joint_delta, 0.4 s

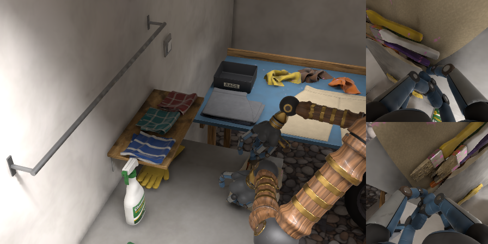R joints -19 -23 27 111 29 -65 -21, 496 -289 936, 46 24 -86, 86 13 50, 32, tips 0 -10 175, -25 0 113, 0 42 179, 14 0 152. L joints 48 45 -129 106 7 -56 66, 509 -30 937, 43 -31 -85, -77 36 -52, 51, tips 0 11 176, -25 0 113, 0 -60 179, 15 0 152. Torso joints 665. Base. Camera 279 1205 2206, 26 -76 -59, -95 -32 -1

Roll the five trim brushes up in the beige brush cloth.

R499506503499498495500499t500500500i499500500m500500500r502500498 L494501510500507497496499t500500499i499500500m500500500r503500498 B500500500
